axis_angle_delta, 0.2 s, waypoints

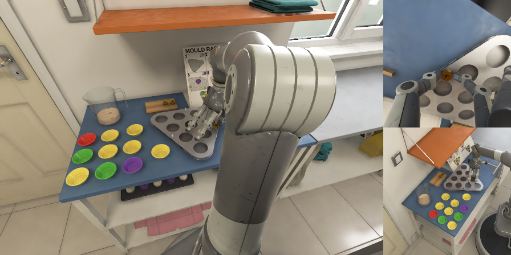R 442 -267 808, 0 1 -100, -10 99 1, 24, tips 0 -25 176, 30 125 157, 0 22 178, -30 125 157. Base. Head -31 42. Camera 12 113 1300, 63 -38 -67, -52 -86 0

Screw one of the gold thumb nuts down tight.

position: 0.0 0.0 0.0; rotation: 0.00 0.00 -1.00 20.0; gripper: 0.8; thumb: 0.0 0.7 -0.3; index: 0.0 -0.7 0.6; middle: 0.0 -1.2 -0.4; ring: 0.0 -0.7 0.6
base: 0.1 0.0 0.0
head: 1.0 -0.1
